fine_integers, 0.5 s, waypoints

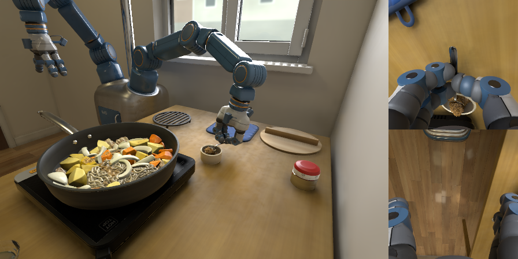R 441 75 245, 0 0 -100, 0 100 0, 115, tips 0 -72 116, 15 70 117, -15 70 117. L 238 707 53, 5 -21 -98, 28 94 -19, 0, tips 0 9 108, 15 -7 112, -15 -8 111. Camera 794 919 353, -78 -47 -42, -53 85 2
44090,7509,24526,-8,-31406,0,11460,0,-7163,11576,1523,7044,11744,-1524,7044,11744,23796,70683,5271,4296,30190,-3168,0,0,937,10754,1501,-741,11153,-1520,-773,11134

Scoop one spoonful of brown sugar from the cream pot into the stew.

44105,7502,24521,-7,-31411,-4,11460,0,-7162,11576,1523,7043,11744,-1524,7043,11744,23236,70449,6131,3537,28764,-3190,0,0,687,10561,1492,-579,10941,-1521,-539,10950
